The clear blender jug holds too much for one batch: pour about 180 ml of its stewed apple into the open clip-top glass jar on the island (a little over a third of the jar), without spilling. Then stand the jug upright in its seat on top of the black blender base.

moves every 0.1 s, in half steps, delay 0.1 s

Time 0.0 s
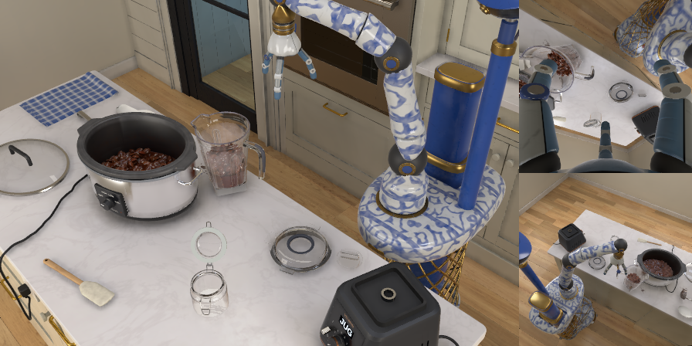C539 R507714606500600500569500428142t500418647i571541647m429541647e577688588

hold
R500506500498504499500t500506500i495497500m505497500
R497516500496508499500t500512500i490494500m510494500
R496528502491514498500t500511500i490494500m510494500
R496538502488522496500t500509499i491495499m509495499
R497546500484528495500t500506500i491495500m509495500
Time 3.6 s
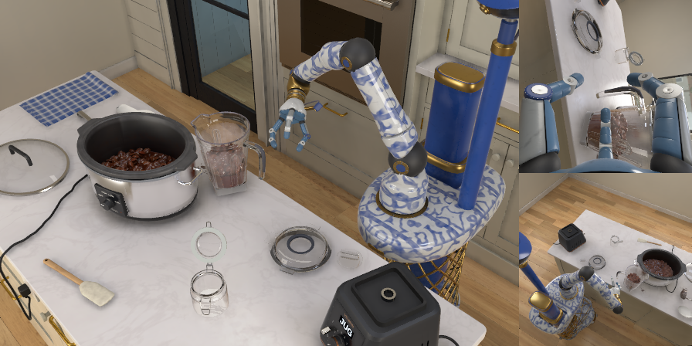C539 R506772608476535409414449503072t500456646i538522647m462522647e556700611

R489528501478522483500
R488526498477522484500
R488526498475522483500
R487526497475520483500
R484524495475520483500
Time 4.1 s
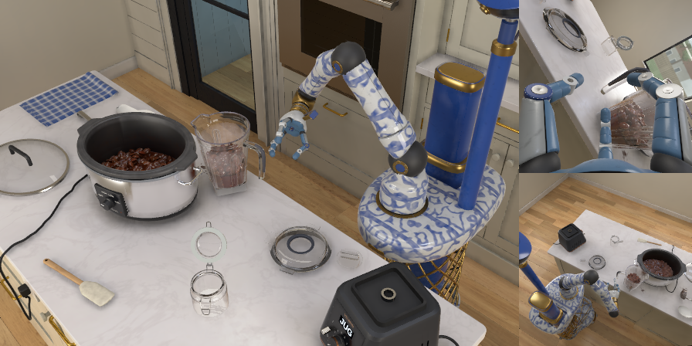C539 R502779608462519409411468531072t500456646i538522647m462522647e551706617

R481524492474520482500e490520523
R479522488474518482500e496520528
R479518488474516484500e493518522
R479516488476514486500
R482512488482510488500
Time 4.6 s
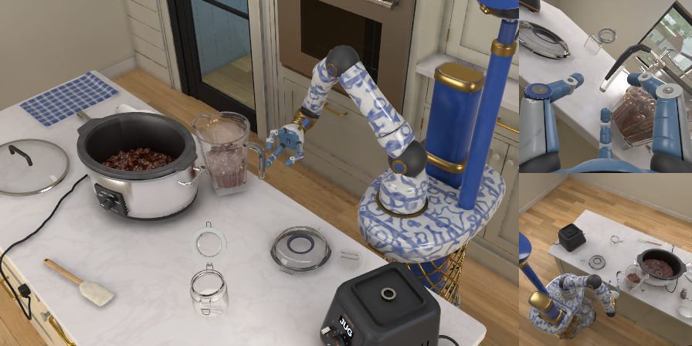C539 R496784606450504414414493550072t500456646i538522647m462522647e548712623

R486508492486506492500
R494504495491504495500
R497500498
hold
hold
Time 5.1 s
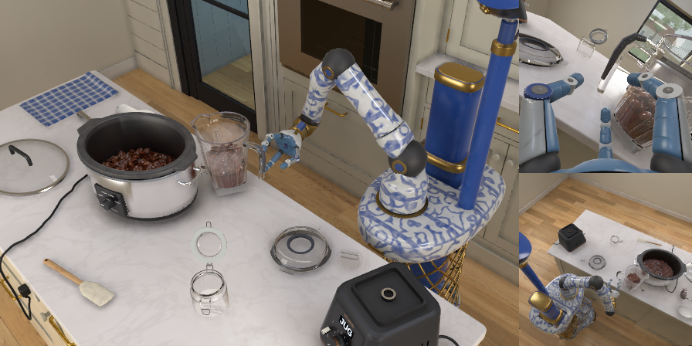C539 R494785604447500415415500553072t500456646i538522647m462522647e546714624

R498500499i499500500
R492498494t500506500i494497500m505497500
R484496485500498500500t500512500i490494500m510494500
R474494474t500512500i489494500m510494500
R469494465500498500500t500512500i489494500m510494500
R470496458t500504499i494497499m505497499
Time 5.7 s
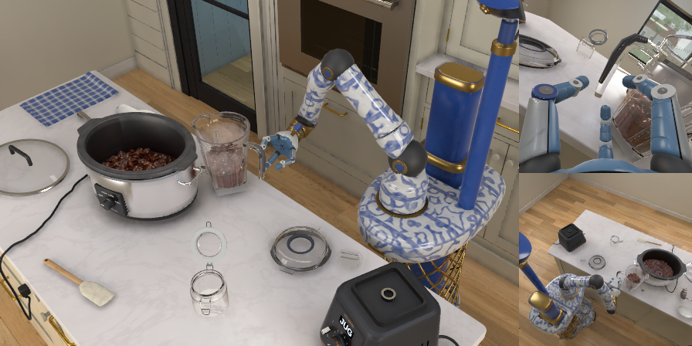C539 R489784600448500414414500552050t500467647i529516647m471517647e544713621

R471498456t500515495i481489492m519489492
R473500453t500503500i498499500m503498500
R474500452t500508498i489494496m510494496
R476498450t500516493i480487489m519488489
R475494455t500497501i505502502m495502502
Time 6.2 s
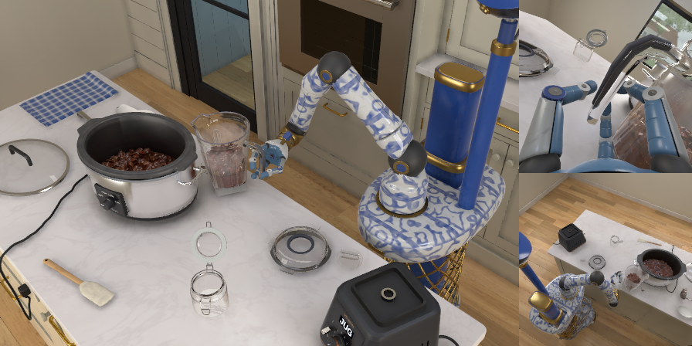C539 R482784587449500414414500551022t500479644i515509643m484509643e542712615

R478486460t500491504
R483480464
R491478473
R495480483
hold
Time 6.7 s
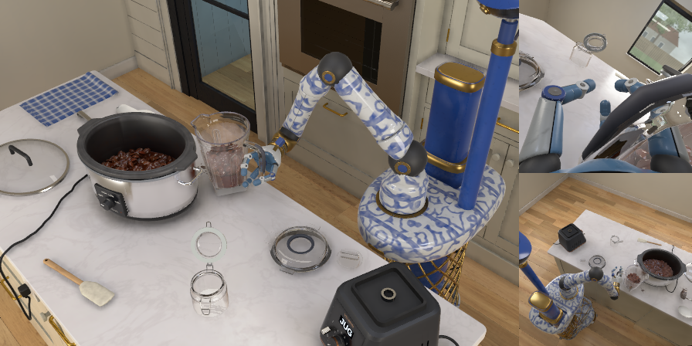C539 R477780578449500414414500551035t500474647i522513646m478512646e543708610

R500496497
hold
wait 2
Rt500505501i496498500m502499502
Rt500527500i498501506m503498506
Rt500546492i493500508m506496508
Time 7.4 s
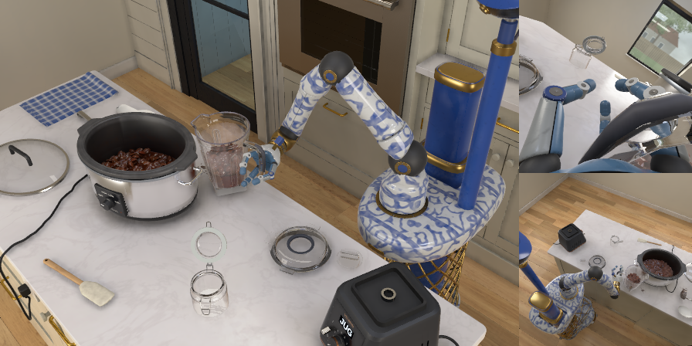C539 R477779577449500414414500551029t500482648i521512648m478512649e543708609

Rt500550484i496502508m503498507
Rt500534483i493499503m506497503
Rm504498500
Rt500506495i497499500m503498500
Rt500501500i497499500m502498500
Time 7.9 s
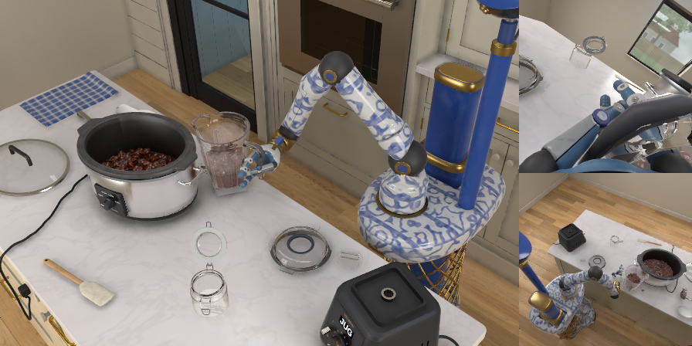C539 R477779577449500414414500551032t500532631i515514655m483510655e543708609

R503498500502502501500t500502499i497498500m503498500
R503488500502500504500t500503497
R504478498505500507500t500505495i496497499m503497499
R504466495507500511500t500504496i497497499
R507456491510498513500t500503497i498497500
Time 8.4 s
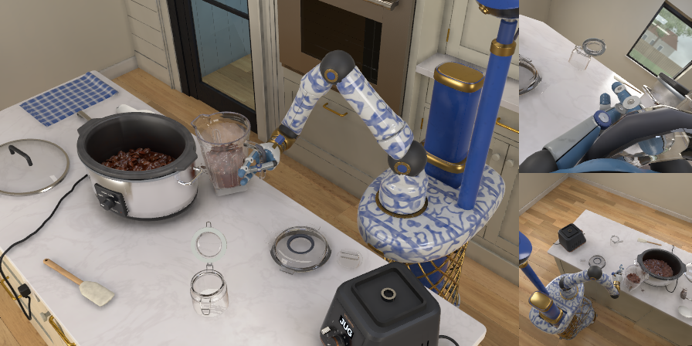C539 R477775576450498413414496550028t500533630i510513655m486507655e545707609

R518444481512496514500t500503497i500497500m499501500
R531434471511494512500t500504497i501496500
R542430460512494507500t500504497i500494500
R551434446510492503500i503493500
R553440437508490499500t500508493i503491500
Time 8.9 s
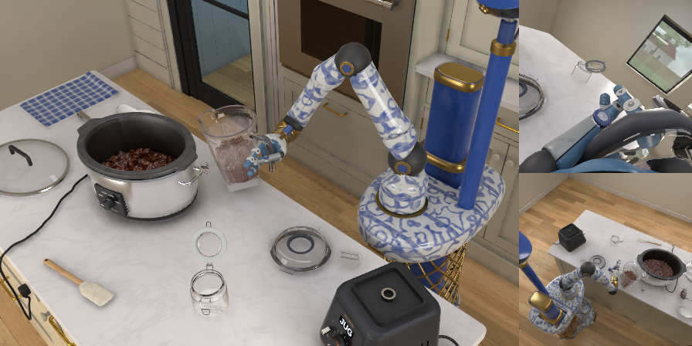C539 R486760567454496411411495546029t500527636i511521656m485508655e557697601

R551446433510490497500t500509492i499488499
R546452429510490497500t500510491i498486499
R541454425510490497500t500511490i498485498
R535456421509492495500i500485498
R530458417509492495500t500510491i501484498
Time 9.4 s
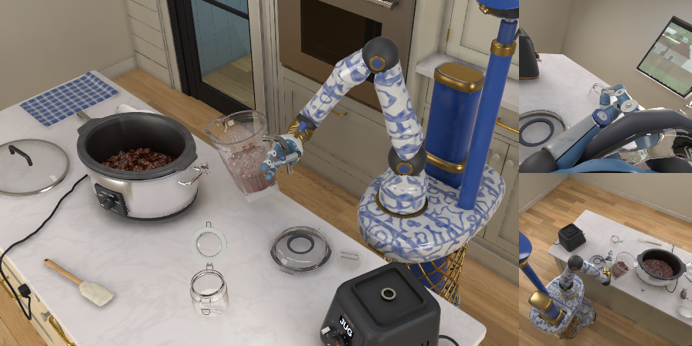C539 R498748547461495408408508539029t500529634i510519655m485508655e573689590

R527460414509492495500i505485499
R520460414509494495500t500512489i505485499
R516464413509496495500t500514487i505485498
R512468410509496495500t500515486i506484498
R511470409509496495500t500517483i504482497
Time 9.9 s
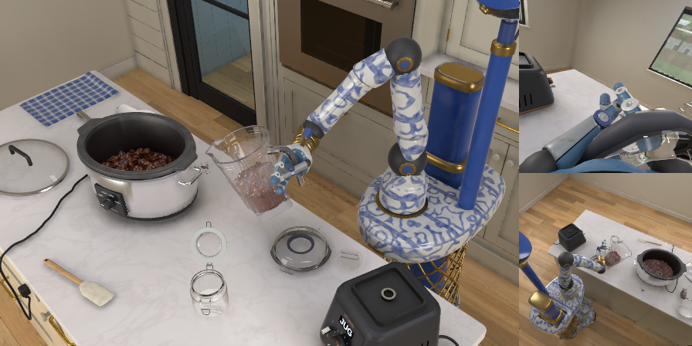C539 R503740523466495406408522532024t500528635i509514654m485508655e583687584

R508472409509498495500t500518482i509485498
R508478407509498492500i509486498
R508482407508498493500t500515484i510489499
R508488407509500495500i510491500
R508490407508500493500i512494502
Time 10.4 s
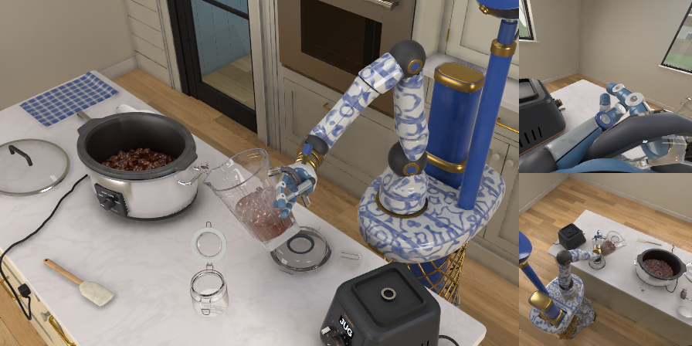C539 R505737494468496405412538528024t500532631i509506651m485508655e583687580

R509494408508500493500t500515484i512495503
R509500408509500492500i511495503
R508504407509498492500i509495502
R506508408507498491500t500516482i506494501
R502510414507498491500i505494500
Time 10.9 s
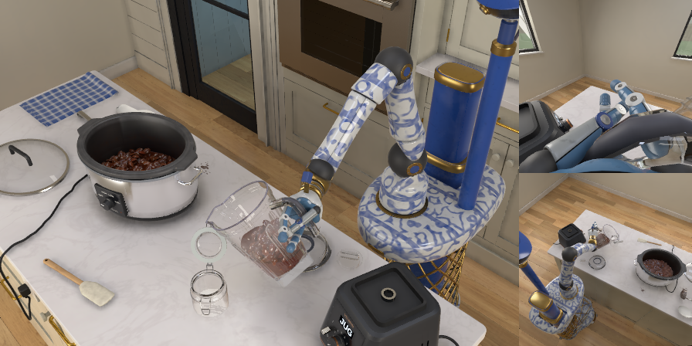C539 R507739471469496405417550525029t500534630i515510655m485508655e572690574

R498510422508498493500i504494500e458516479
R493508435508500493500i504494500
R489506450509500495500t500511487i504495500
R492502465510498497500t500510488
R495498478510498500500i503496501
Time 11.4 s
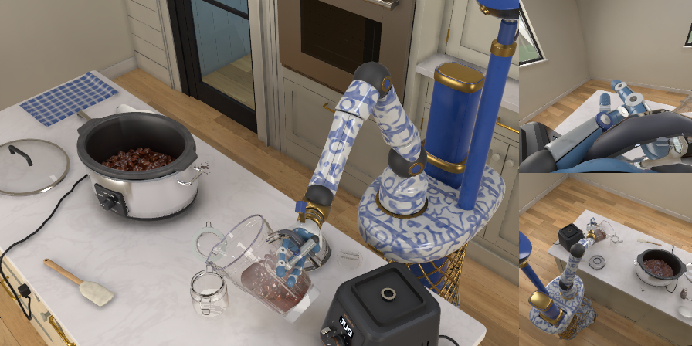C539 R505743454470496405423560522032t500537626i514510655m485508655e559695568

R497494490
R500492497t500507492i503496501
Rt500507493i501495500
Rt500506494i502495500
Ri501495500
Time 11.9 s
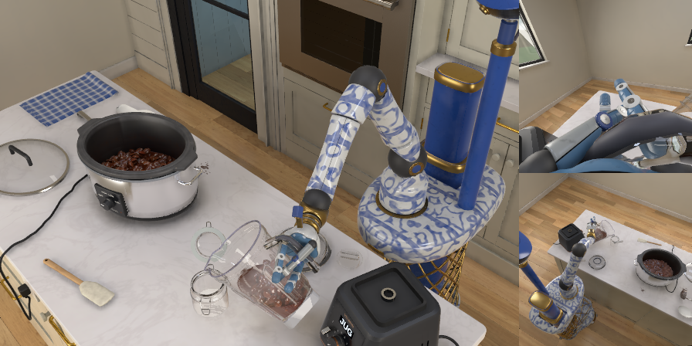C539 R504743452471496405423560521033t500533630i518515657m485508655e558696567

Rt500510490i501494500
Ri499493499
Rt500512488i497491499
Rt500513487
Rt500512487i498492499
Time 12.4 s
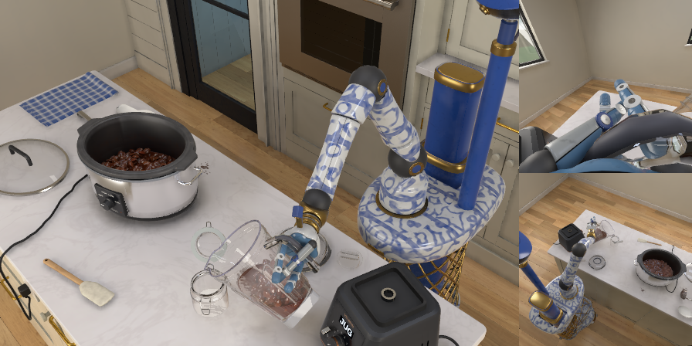C539 R504743452470496405423560521032t500531632i518516657m485508655e558696567

Rt500513486
Ri497491498
Ri498491498
Rt500508491i496491498
Ri498491498
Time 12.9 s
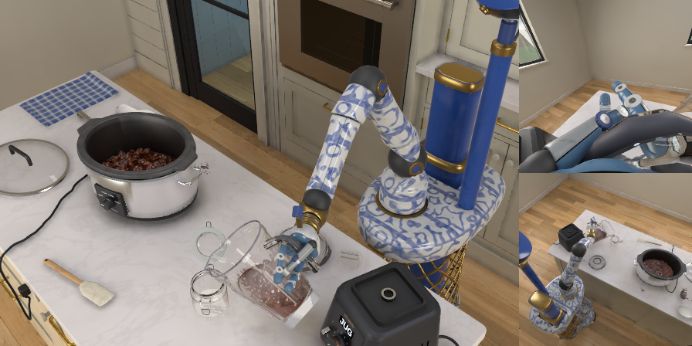C539 R504743452470496405423560521031t500537627i512512655m485508655e558696567

Rt500507492i498492498
hold
Rt500506493i502494500
Rt500506494
hold
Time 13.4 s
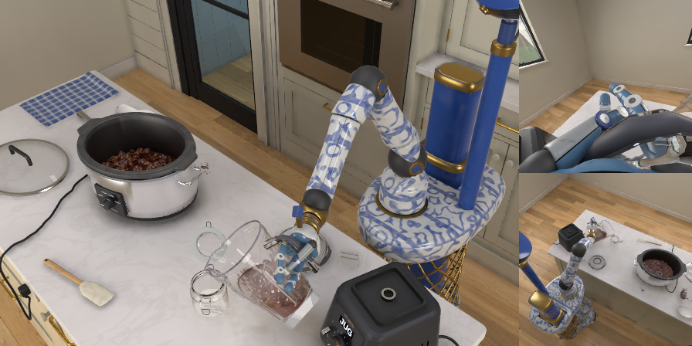C539 R504743452470496405423560522029t500537627i510511654m485508655e558696567

Rt500506494i502494500
Rt500506494i502494500
Ri502494500
Ri501493500
Ri501493500
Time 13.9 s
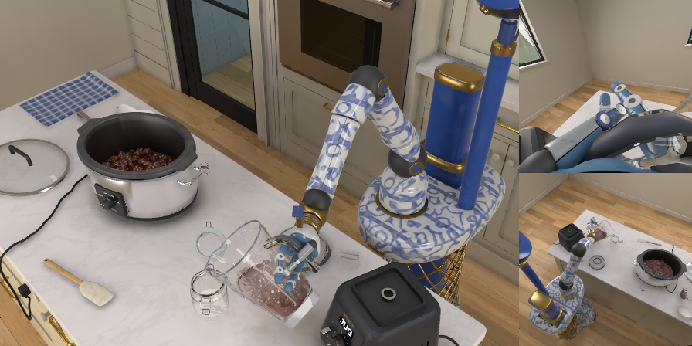C539 R504743452470496405423560522028t500533631i512512655m485508655e558696567

Ri502494500
hold
Rt500508492
hold
Ri500493499
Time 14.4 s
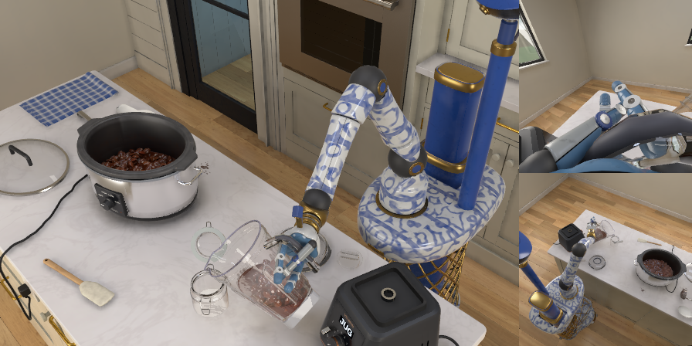C539 R504743452470496405423560522029t500533631i513513656m485508655e558696567

Rt500509491
Ri500493499
hold
Rt500509491i501493500
Rt500510490
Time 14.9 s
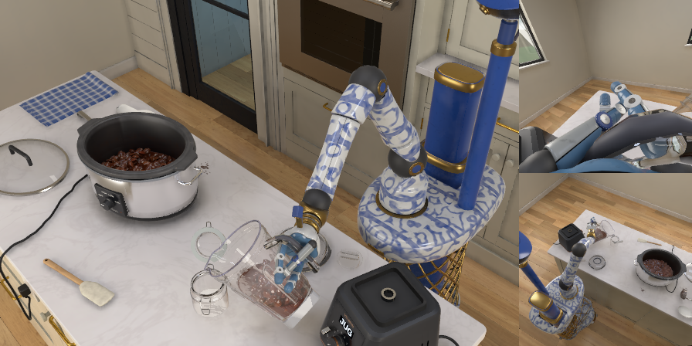C539 R504743452470496405423560522028t500532631i512512655m485508655e558696567

Rt500510490i502493500
Rt500509490
hold
Rt500510490
Rt500508491
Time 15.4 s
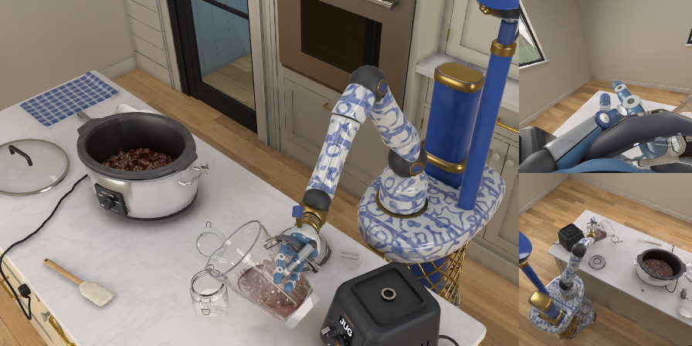C539 R504743452470496405423560522031t500536628i514513656m485508655e558696567

Rt500507492i500493499
Rt500508491
Rt500507493i500492499
Ri500493499
Rt500506494
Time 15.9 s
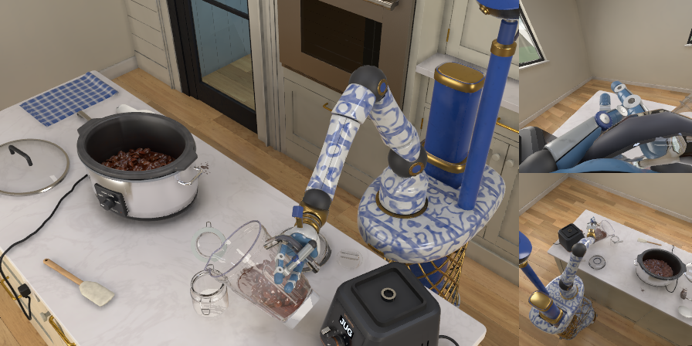C539 R504743452470496405423560522029t500533630i512512655m485508655e558696567

Rt500508492
hold
hold
Rt500509491
hold
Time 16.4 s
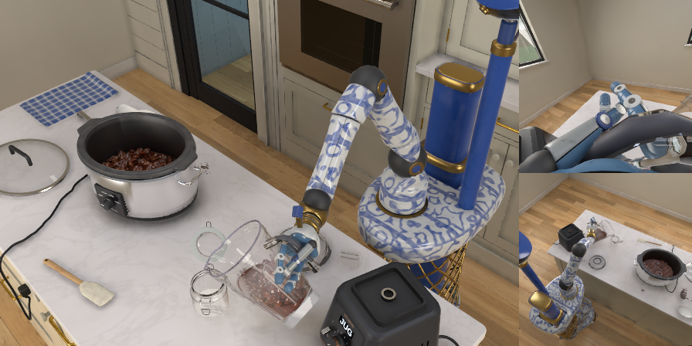C539 R504743452470496405423560522027t500532631i511511655m485508655e558696567

Rt500509491i502494500
Rt500509490
hold
Ri502494500
hold
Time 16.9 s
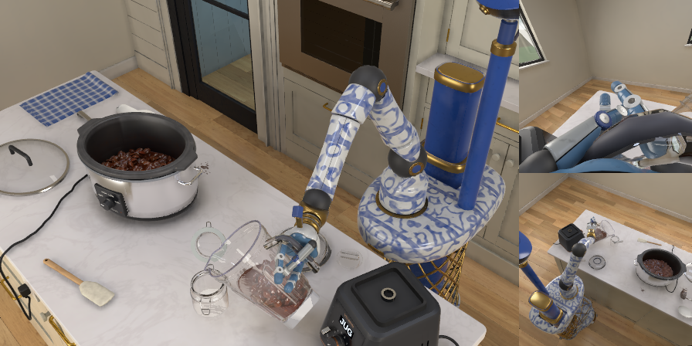C539 R504743452470496405423560522031t500537626i513512655m485508655e558696567

Rt500505495i502494500
hold
Rt500504496
hold
Rt500506494i500493499
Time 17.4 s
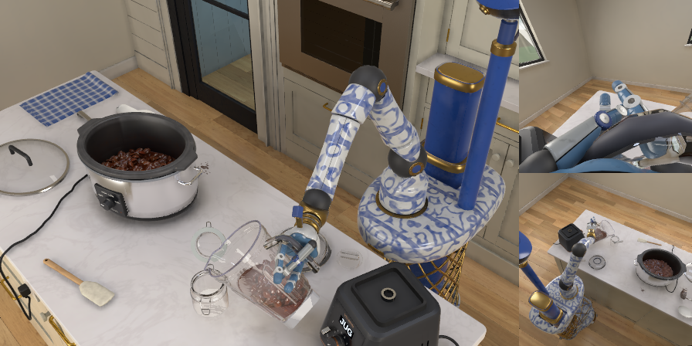C539 R504743452470496405423560522031t500535628i514513656m485508655e558696567

hold
Rt500506494
Rt500506494i501494500
Rt500506494
hold
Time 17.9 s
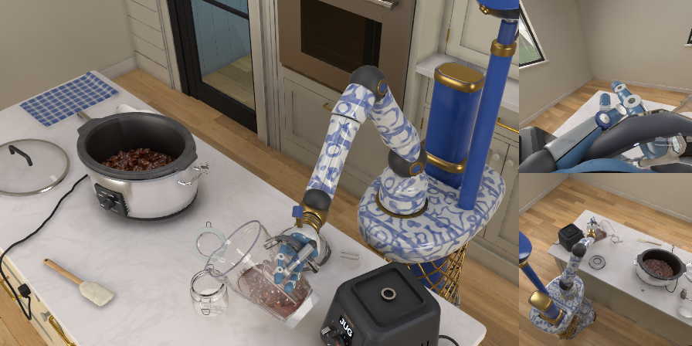C539 R504743452470496405423560522030t500534630i514513656m485508655e558696567

hold
hold
hold
hold
hold
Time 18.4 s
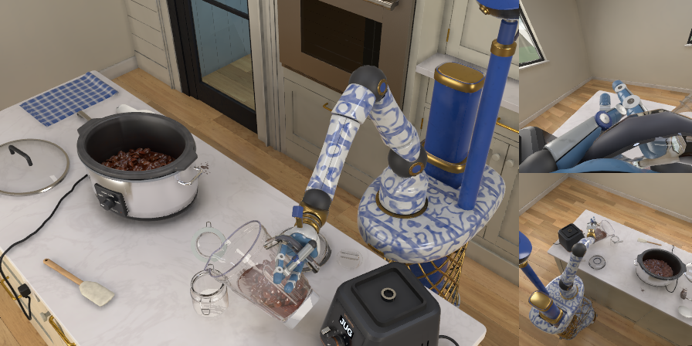C539 R504743452470496405423560522031t500534630i514513656m485508655e558696567

hold
R500494503510500500500
R496494505510500497500
R495494506508500496500
R493492505509500495500
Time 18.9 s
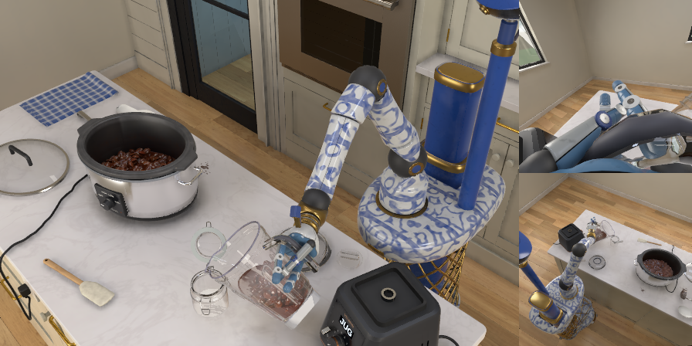C539 R503743453470496405426564521031t500534630i514513656m485508655e558696567

R492494507508498493500i499493499
R491494508508498493500
R489496507507500491500i499493499
R489494507507500488500i499493499
R489494507507500488500
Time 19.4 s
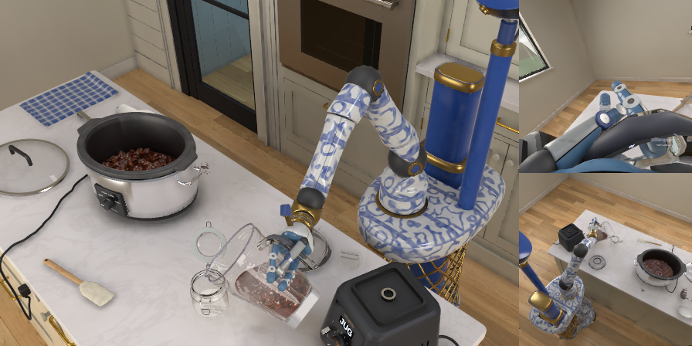C539 R500744454470497405434573519029t500534630i513512655m485508655e556697569

R488492506506500487500
R488490506507500485500
R487490507507500485500
R487488507507498485500
R487486507507498485500i499495499
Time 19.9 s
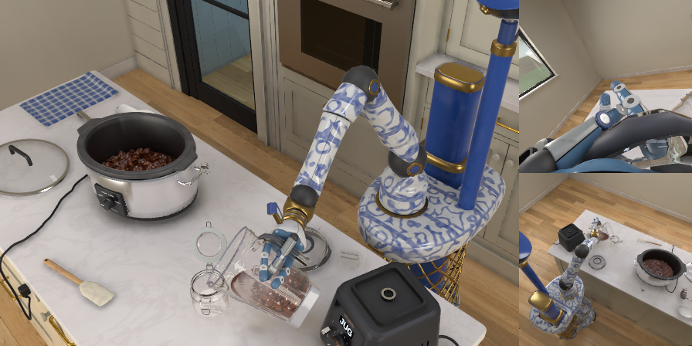C539 R495743456470499404446582516029t500534629i513511655m485508655e553698570

R487482507507500485500i499496499
R489482507507500485500
R488482506506500487500
R488482506507500488500
R491482505507498491500t500504495i499498500
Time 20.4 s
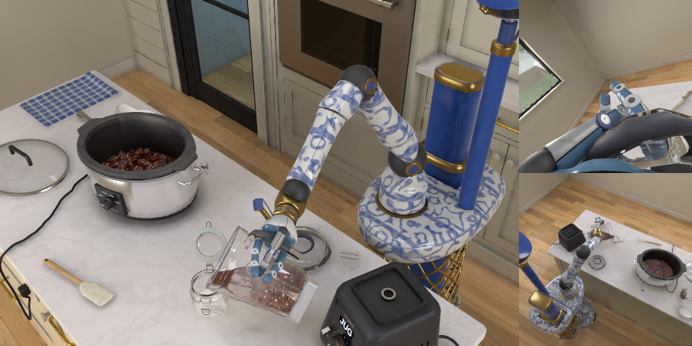C539 R490740457470500405457589513029t500535628i512510655m485508655e552698572

R496482505506498492500t500504496
R499488504i499499500
Rt500501499i500499500
Rt500501499
Rt500501499m501498500
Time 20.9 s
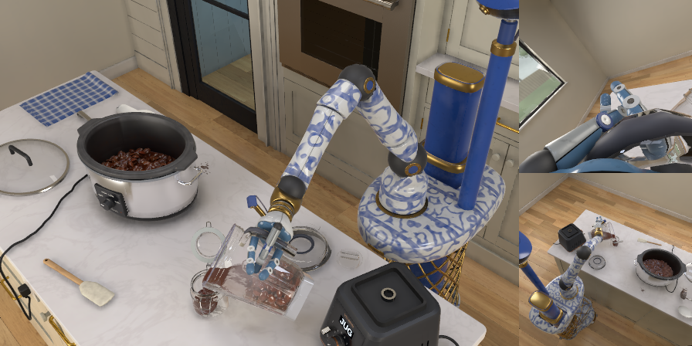C539 R489739458471499404460591512031t500536627i512512655m485509655e552698573

Ri500498500
Rt500500499m500498500
Rt500500499
Ri499498499
Rt500500501
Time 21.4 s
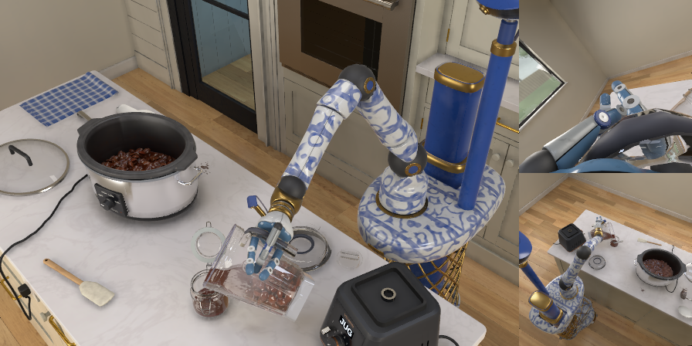C539 R489739458471499404460591512031t500536627i513512655m485508656e552698573

Rt500499502
Rt501500500i500498500
R502492501510500497500t500501498i499497500m501498500
R499488502509500495500
R496486505508500493500i501498500
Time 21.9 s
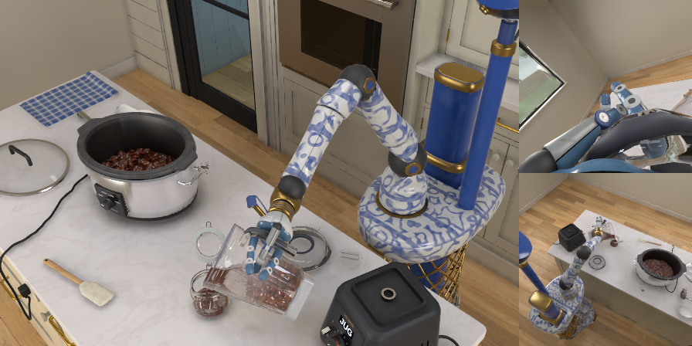C539 R488738458470500404461591512031t500535628i511512655m484509656e552698573

R495486506506500492500t500499501
R495486503508498493500m502497499
R498488503508498493500t500499501i501499500m502497499
R500490503t500499501
Rt500501500m500498500
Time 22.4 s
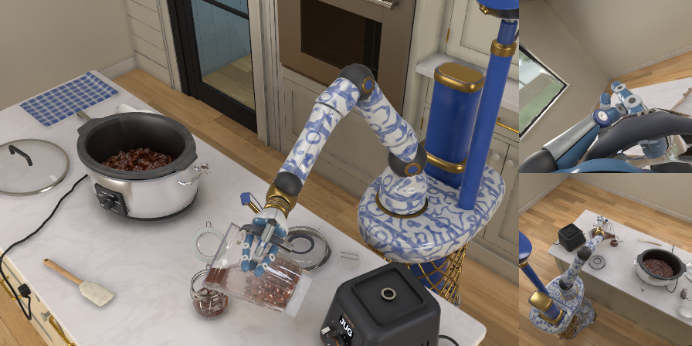C539 R486736458471500404465593511029t500534629i512512655m486508655e551698574

Rt500501500
Rt500499501m499498500
Rt500501500m501497499
hold
Rm499498499
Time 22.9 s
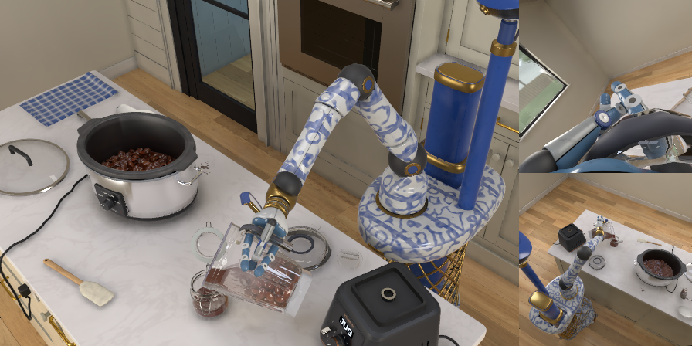C539 R486736458471500404465593511029t500533631i512512655m485508655e551698574

Rm499498499
Rm499498500
Rt500502498m501497499
hold
Rm500497500
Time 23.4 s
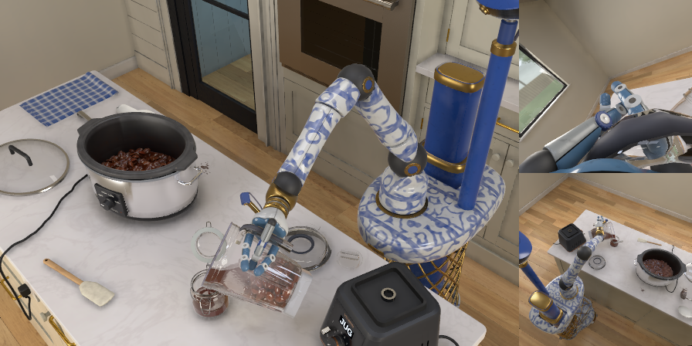C539 R486736458471500404465593511028t500534630i512512655m487507654e551698574

R500492503508500496500m500497500
R498488503507500495500
R496488505508500493500m499499500
R498488503508498493500m498499501
hold
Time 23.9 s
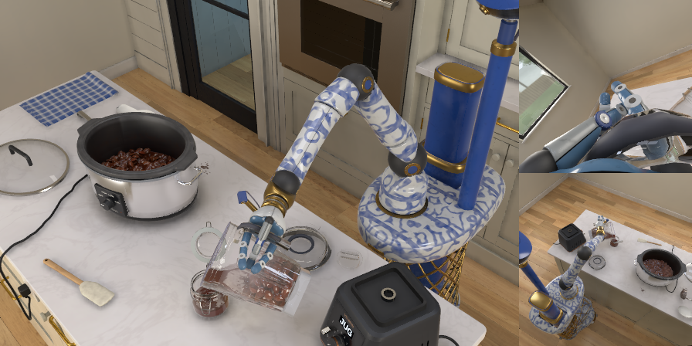C539 R485735459471500404468594510029t500534630i512512655m486508655e551699574

R503494502508500496500m498499500
Rm498499500
hold
Ri500498501m500498500
hold
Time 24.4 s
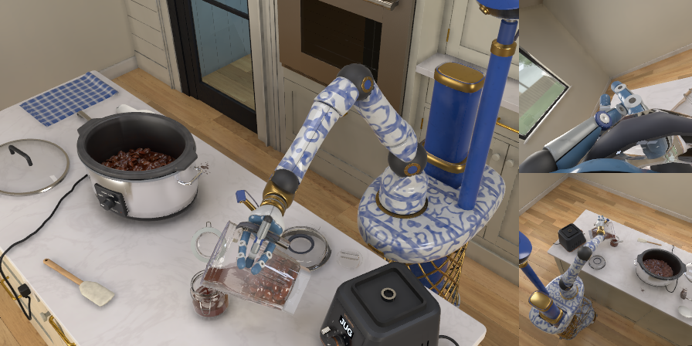C539 R484735459470500404468594510032t500534630i513512655m483509656e551699574

Rm501496499
Ri501498500m501496499
Ri502499500m501497499
hold
Ri500498500
